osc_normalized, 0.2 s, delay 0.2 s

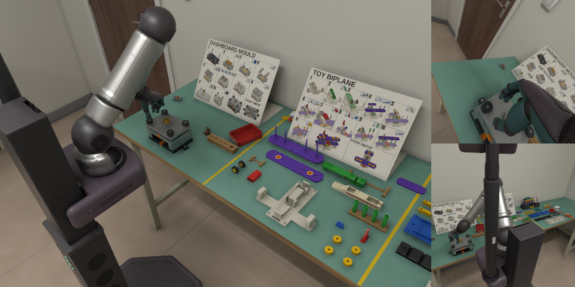R 418 256 135, 4 2 -100, 87 49 4, 42, tips 15 18 124, 24 75 125, 6 75 125, -10 40 66, -22 39 59. Base. Camera -232 -829 941, 52 58 -63, 69 -72 -8

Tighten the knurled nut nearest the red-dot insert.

[-0.005, 0.004, -0.058, 0.000, -0.002, 0.034, 0.32, 0.000, 0.013, 0.000, 0.000, -0.012, 0.000, 0.000, -0.015, 0.000, 0.000, 0.000, 0.000, 0.000, 0.000, 0.000, 0.000, 0.000, 0.000]
